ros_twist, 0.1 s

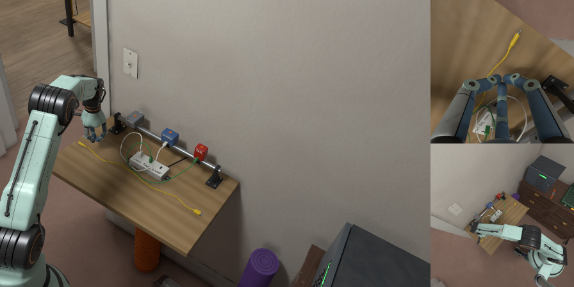R 516 247 74, -1 -1 -100, 100 -1 -1, 4, tips 0 -10 147, 9 5 147, -9 5 146. Base. Camera -295 -591 1150, 69 27 -67, 49 -85 16

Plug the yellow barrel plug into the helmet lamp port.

twist: {linear: {x: -0.008, y: 0.004, z: -0.061}, angular: {x: 0.00, y: 0.00, z: -0.35}}
gripper: {position: 0.000}
thumb: {thumb_x: 0.000, thumb_y: 0.050, thumb_z: 0.000}
index: {index_x: -0.049, index_y: -0.030, index_z: 0.000}
middle: {middle_x: 0.043, middle_y: -0.021, middle_z: 0.008}
cmd_vel: {linear: {x: 0.000, y: 0.000}, angular: {z: 0.00}}
